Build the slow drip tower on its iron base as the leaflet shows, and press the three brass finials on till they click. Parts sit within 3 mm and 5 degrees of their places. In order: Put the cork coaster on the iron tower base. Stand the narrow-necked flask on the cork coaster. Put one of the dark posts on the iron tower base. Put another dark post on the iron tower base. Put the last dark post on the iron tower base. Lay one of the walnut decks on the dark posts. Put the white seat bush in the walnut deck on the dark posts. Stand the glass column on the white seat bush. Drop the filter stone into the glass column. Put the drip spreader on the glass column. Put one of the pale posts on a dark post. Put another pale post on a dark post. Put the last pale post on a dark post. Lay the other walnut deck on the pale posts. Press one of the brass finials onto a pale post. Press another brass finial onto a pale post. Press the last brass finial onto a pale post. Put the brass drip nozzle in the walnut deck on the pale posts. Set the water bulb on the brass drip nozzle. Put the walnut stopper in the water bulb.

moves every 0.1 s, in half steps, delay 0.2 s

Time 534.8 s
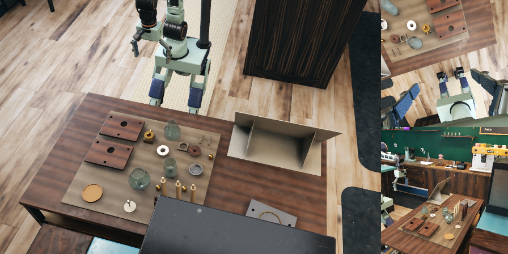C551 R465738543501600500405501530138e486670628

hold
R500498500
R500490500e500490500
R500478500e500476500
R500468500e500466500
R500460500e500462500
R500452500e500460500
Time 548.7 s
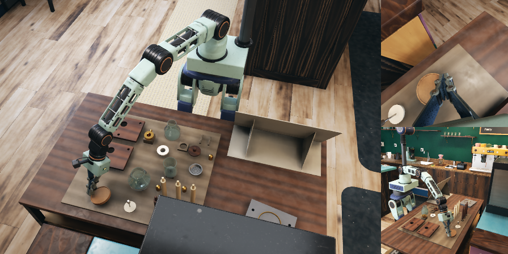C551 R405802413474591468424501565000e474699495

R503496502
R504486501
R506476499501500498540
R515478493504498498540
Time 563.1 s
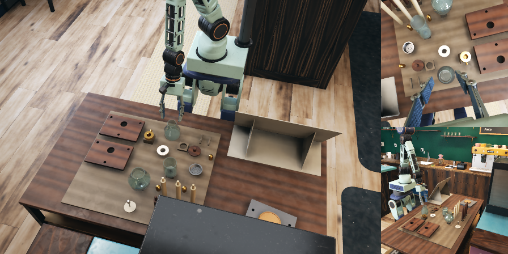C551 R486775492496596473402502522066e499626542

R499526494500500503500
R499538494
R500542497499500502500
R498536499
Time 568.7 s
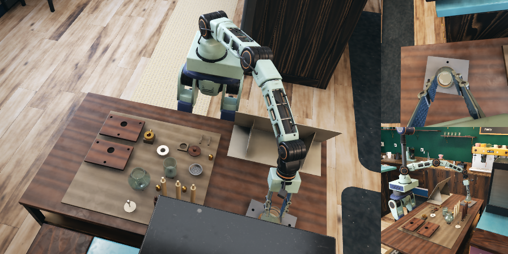C551 R584778381498596472400500508043e564687483

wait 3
R502500501
R502504504503500500500
R504506505
R500508503501500498500
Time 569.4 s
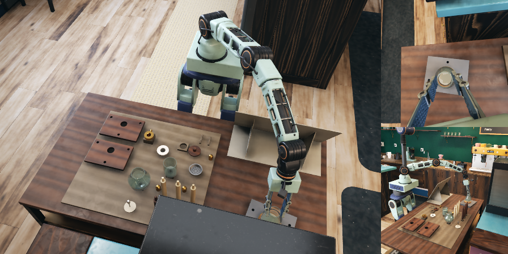C551 R584778381498596472400501508043e564688482

R500508503
R499508502
R500506500
R500506500
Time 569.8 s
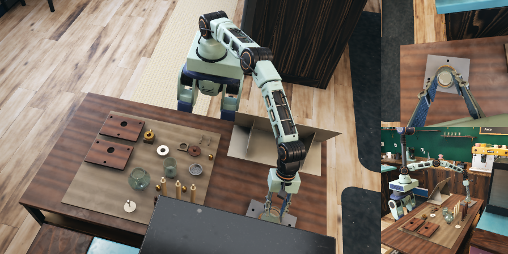C551 R584780382499596473400501508043e563688482

R500504500
hold
R500500500
hold
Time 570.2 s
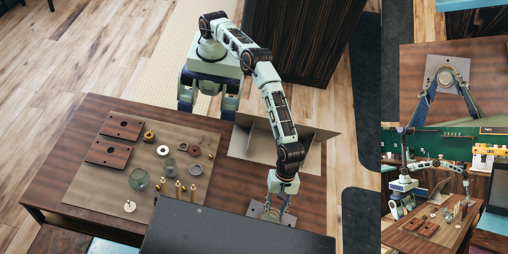C551 R584782382499596473400501508043e563689482

hold
R500500500500500500517
hold
hold
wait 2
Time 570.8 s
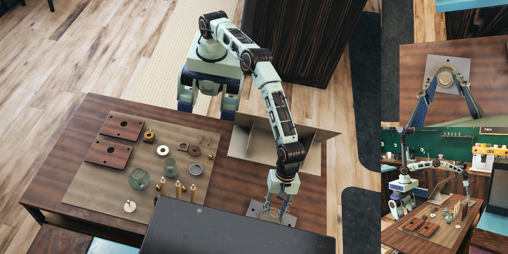C551 R584781382499596473400501508052e563689482

hold
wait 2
R500488500
R497474500
R492458501
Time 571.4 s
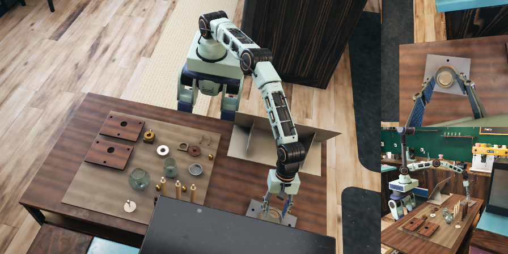C551 R584781382499596473400501508060e563689482

R480448501500498500480
R457454502498486499500
R436466501497476498500
R414472501497470498500
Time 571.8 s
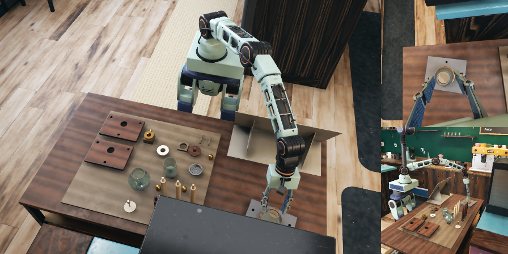C551 R580771382501596472400502503049e560679484

R403476502497466498500
R399480505497466498500
R399480505497466498500
R400480503497466498500
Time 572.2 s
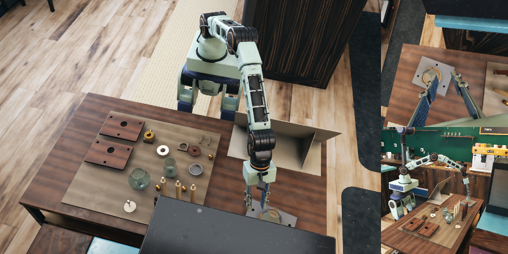C551 R559765382510595470402503478040e544667485

R398478502497466498500
R397478503497464498500
R399478505497464498500
R399480505497466498500
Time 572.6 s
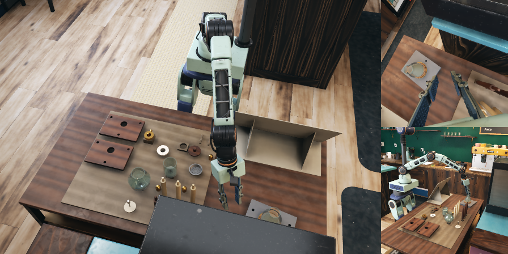C551 R537760383519593470412503453040e524664486

R403480502495466497500
R404482504495466497500
R410484503497468498500
R433494502498476499500
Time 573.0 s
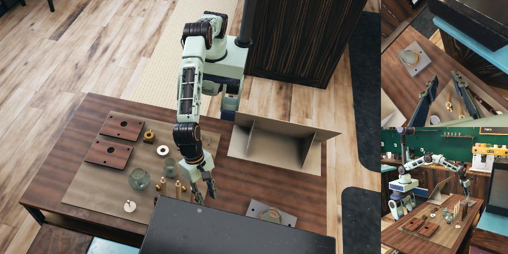C551 R515755384529592473427502432040e507669487

R457508502498484499500
R479518502
R488522499499498502500
R496514499
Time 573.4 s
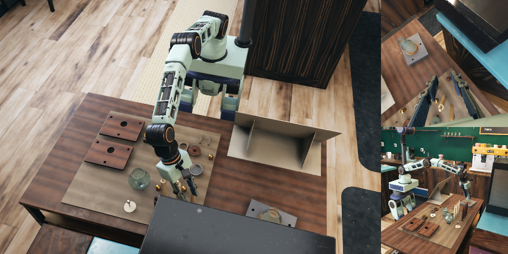C551 R504756384533591475437502422040e500677485

R500504500500500500500
hold
hold
hold
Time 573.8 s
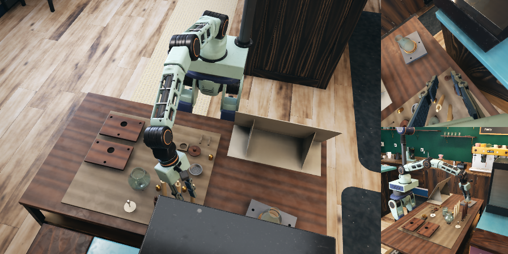C551 R504758384533591475437502422040e500678485

R500500500
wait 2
R500512497
R500528497497500500500
R500554497
R498568499
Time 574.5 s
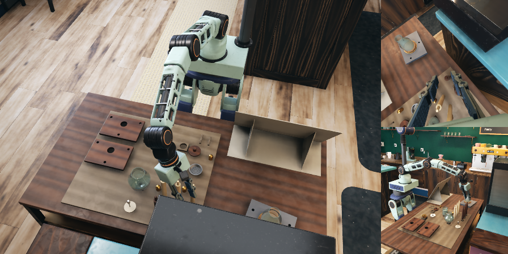C551 R503760384533591475437501422040e500679485

R500568500
R500554500
R502540501
R501526498
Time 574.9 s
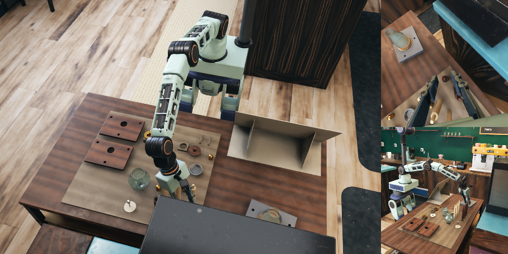C551 R503773383533591474437501422040e498685483

R500514500
hold
hold
R500498500500500500460
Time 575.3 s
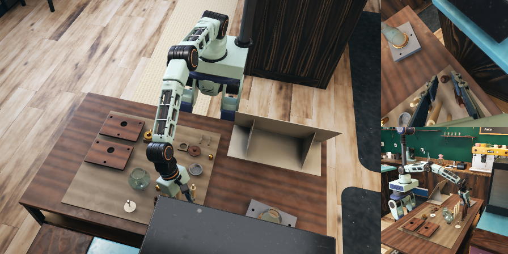C551 R503779383533591474437501422040e498687483

hold
hold
hold
hold
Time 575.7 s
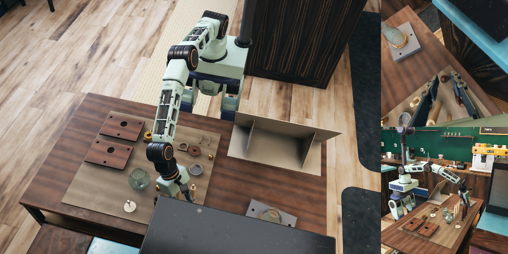C551 R503778383533591474437501422031e498687483

hold
hold
hold
R500488500
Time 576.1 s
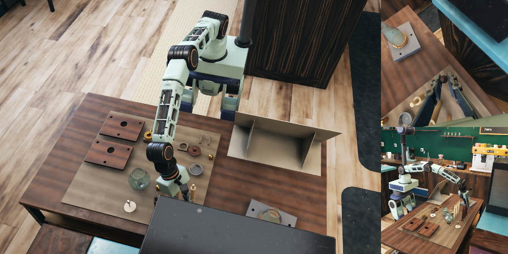C551 R503778383533591474437501422018e498687483

R503472500
R511452498500502500500
R526440498500504500500
R553442498500512500500
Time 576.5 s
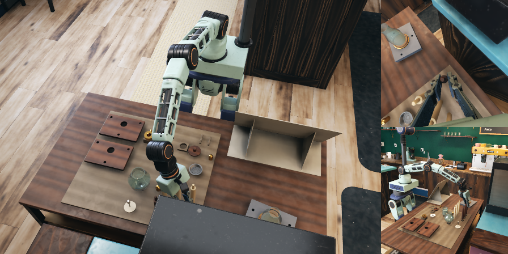C551 R504774383533591474437501423018e499683484

R578450496500522500500
R591458496500524500500e564432511
R594458495500524500500
R597460495501526498500
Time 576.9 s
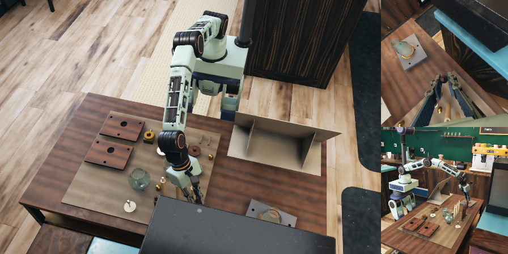C551 R517763383529591470428500431018e509669486

R598462496501526498500
R601464495500526500500
R599466494499524502500
R599468494500524500500
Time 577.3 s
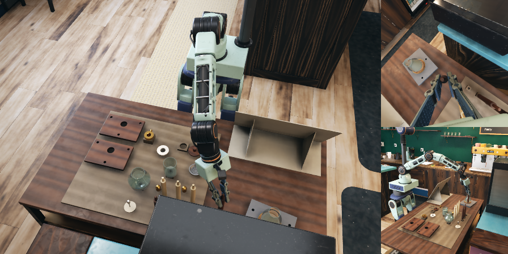C551 R536755382525591466417502444018e520661488

R604472495500526500500
R607476494500526500500
R604478495500526500500
R606484496500526500500
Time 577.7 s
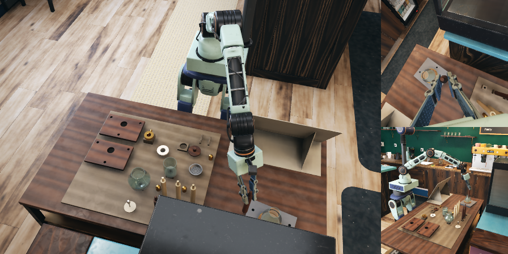C551 R561748381516591462407501463018e542657490

R604488495498524499500
R604492495498526499500
R596498496498526499500
R576510497498522499500
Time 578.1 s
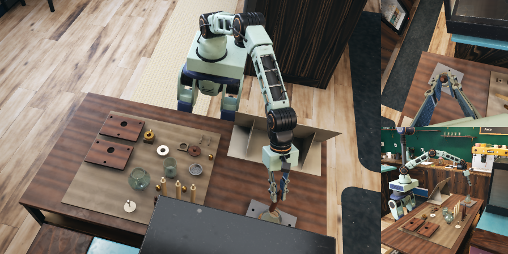C551 R585744380509591460402502482018e560663491

R553520498498516499500
R534524497500510500500
R524530497
R521552498
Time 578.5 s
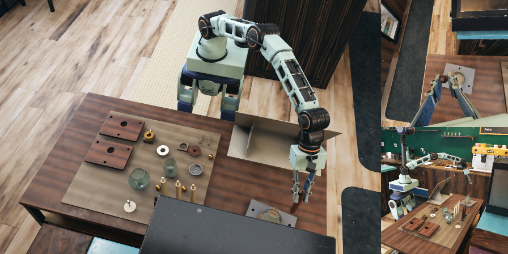C551 R600747380503591459400502498018e569673490

R520574499
R512588501
R503582500
R498560499
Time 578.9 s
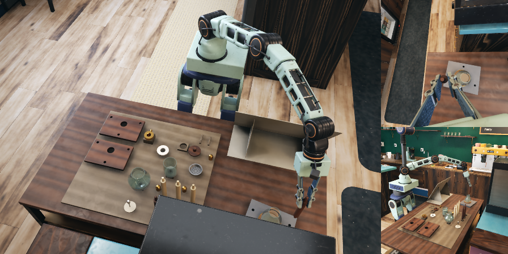C551 R604760379502591459400502499018e572681488

R498536499
R500516500
hold
hold
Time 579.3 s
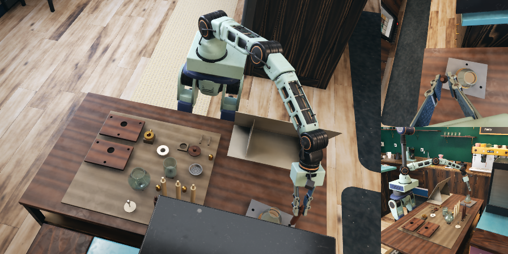C551 R604772379502591459400502499018e572686487

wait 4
R500502503
R498504506
R498506506
R499508502503500500500
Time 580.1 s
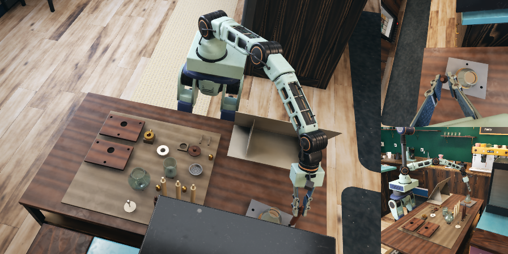C551 R604773380502591459400502499018e572685487

R499512502
R500512500500500500500
R500510500
R500510500
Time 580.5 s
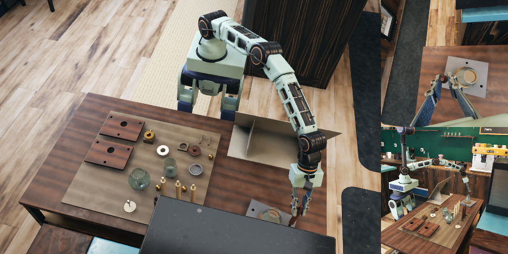C551 R604775380502592460400502499018e572686487

R500510500
R500510500
R500510500
R500510500
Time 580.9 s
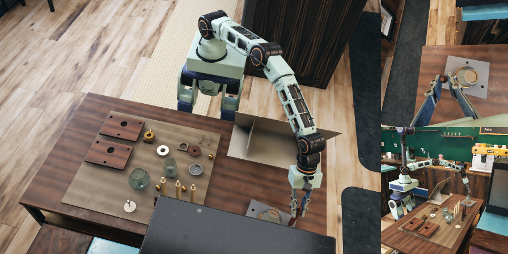C551 R604777380502592460400502499018e572687487

R500510500
R500510500
R500510500
R500510500
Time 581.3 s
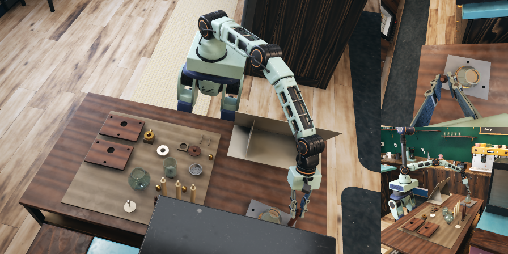C551 R604779380502592460400502499018e573689486

R500508500
hold
hold
hold
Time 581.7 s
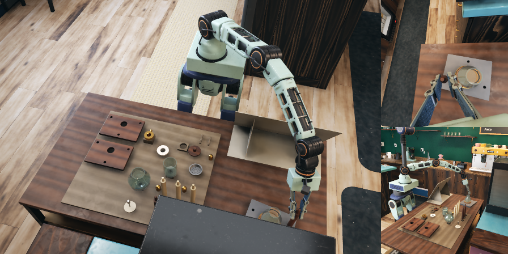C551 R604781380502592460400502499018e573690486

hold
hold
hold
hold
R500502500500500500518
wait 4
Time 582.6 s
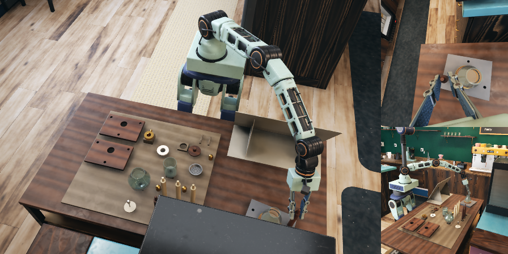C551 R604781380502592460400502499028e573690486

hold
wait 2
R500488500
R500472500
R500446500
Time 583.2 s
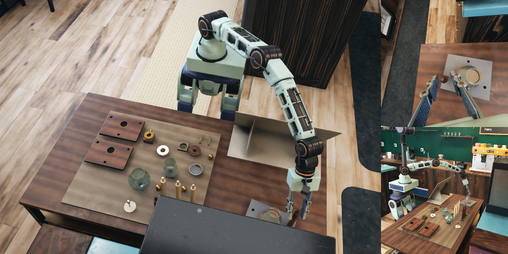C551 R604780380502592460400502499036e573689486

R500428500
R490424500500502500500
R474432502500504500504
R443456504500510500500
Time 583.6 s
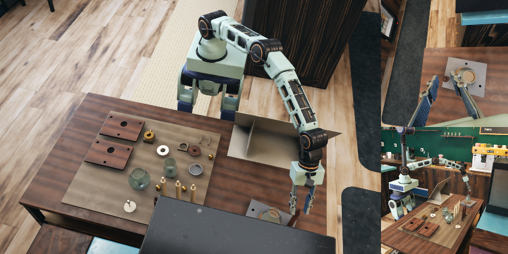C551 R603766380502591460400502499036e572681488

R418476506500518500500
R405488506500520500500
R397490508502520501500
R394492508500522503500
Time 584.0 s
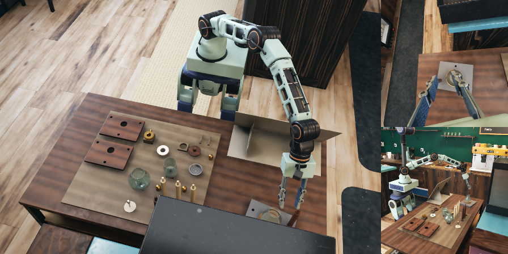C551 R587759381498591459401502510040e567669491

R397494508499522502500
R397494508500520500500e478476507
R395492507502520501500e478482504
R395494507500522503500
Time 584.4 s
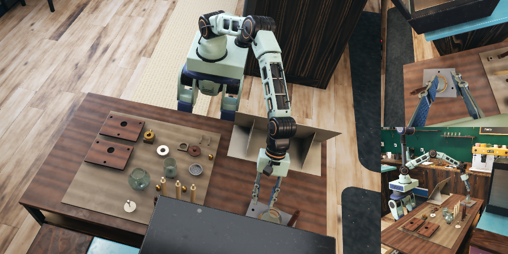C551 R564758383491591460403502526040e561662492

R397494508499522502500
R397494511500520500500
R393492510500520500500
R397492508499520502500
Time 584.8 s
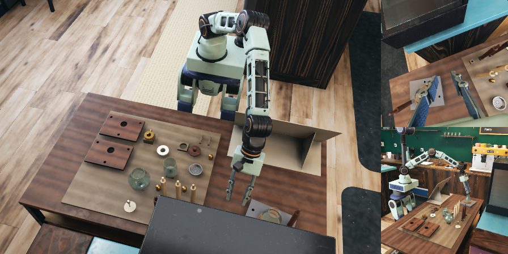C551 R544757385485591461408501539040e556659492

R397494508500522503500
R398494506500520503500
R397494508499520502500
R395494510500520500500
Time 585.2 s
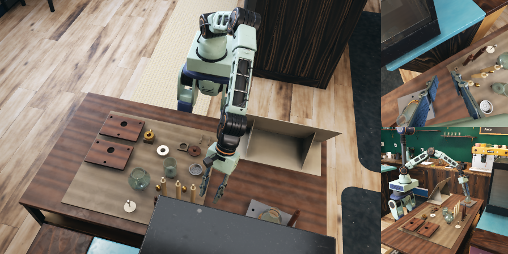C551 R518755386478591465416501554040e547658491

R401494509500520500500
R414502508499518502500
R432510506499514502500
R459518503499508502500
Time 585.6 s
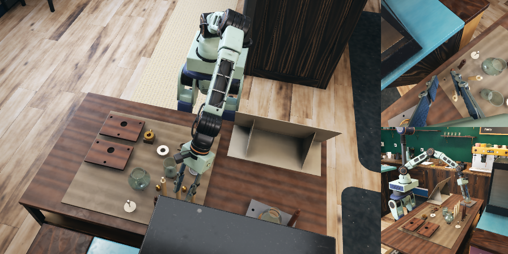C551 R496755388473591468425501566040e539659489

R483522500
R497516500
hold
hold
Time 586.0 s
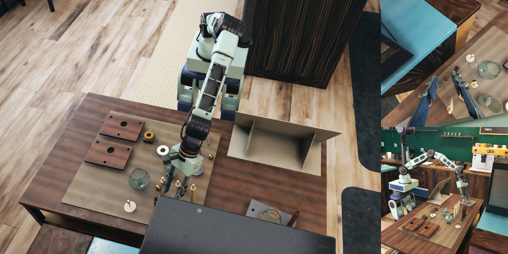C551 R490758389471590469428501569040e537661487

hold
hold
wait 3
R500514497
R498530496
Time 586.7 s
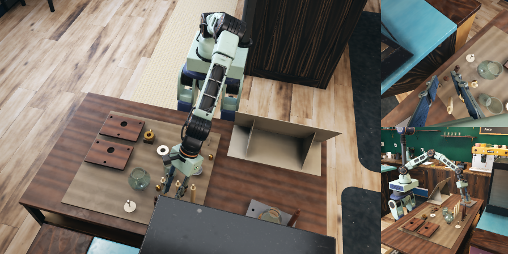C551 R490758389471590469428501569040e537661487

R498556496
R500572497
R501572498
R501558498
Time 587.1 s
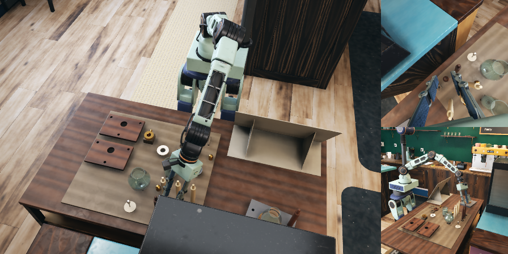C551 R490769388471590469428501569040e537667484

R500542500
R499528502
R500512500
hold
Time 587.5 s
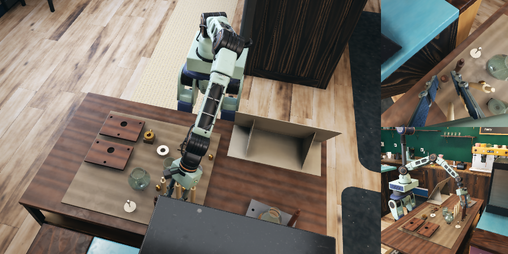C551 R490779388471590469428501569040e537673481

R500500500
R500500500500500500460
hold
hold
hold
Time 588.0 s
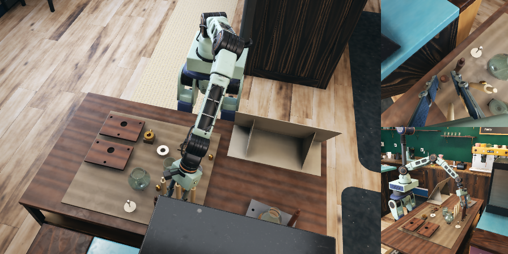C551 R490780388471590469428501569038e537673481

hold
hold
hold
hold
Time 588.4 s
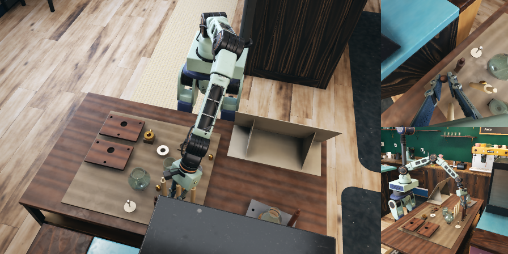C551 R490780388471590469428501569018e537673481

R500488500
R502472501
R510454500500498500500
R523444494500496500500
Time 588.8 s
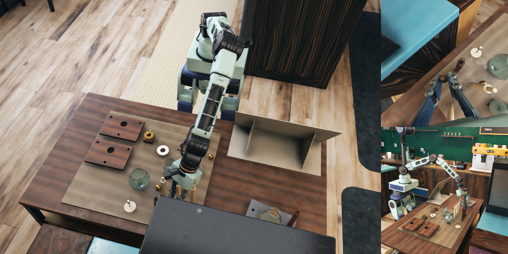C551 R490778388471590469428501569018e537671482

R551446487500488500500
R574456481500480500500
R589464477500476500500
R598468476500474500500
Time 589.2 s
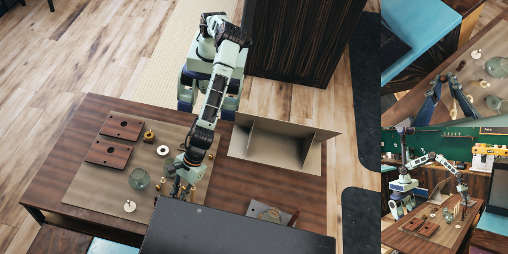C551 R498767386473590466423501564018e540664486

R598470476500474500500
R601474475500472497500
R601484475500472497500
R603494475500472500500
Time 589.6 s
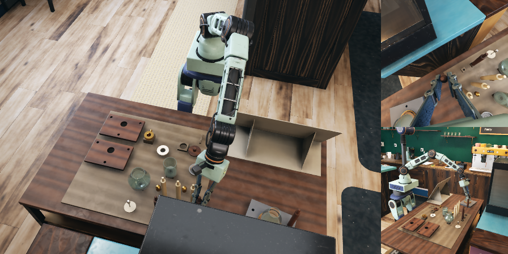C551 R520760381480590462412501547018e545662488

R606504474500472500500
R603512475498474499500
R601518475498474499500
R602526477498472499500
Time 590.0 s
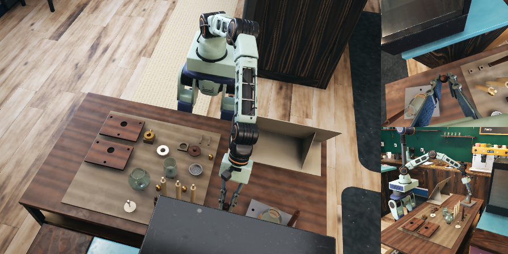C551 R540759376488590459405501530018e549665487

R599532477498472499500
R599534477498474499500
R584538481498478499500
R568540484498480499500
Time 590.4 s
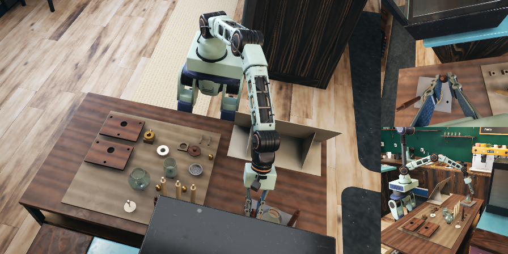C551 R565765370498590457400502507018e555677483

R541536490498488499500
R518528495
R503514500
hold
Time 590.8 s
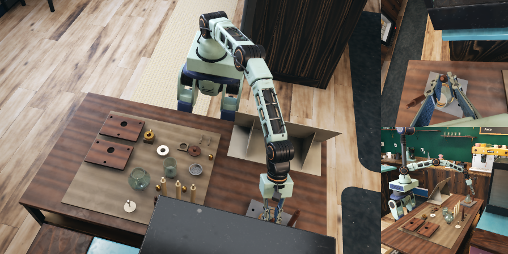C551 R577773367503590456400502496018e557686481

hold
R500500500
hold
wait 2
R499504502502498501500
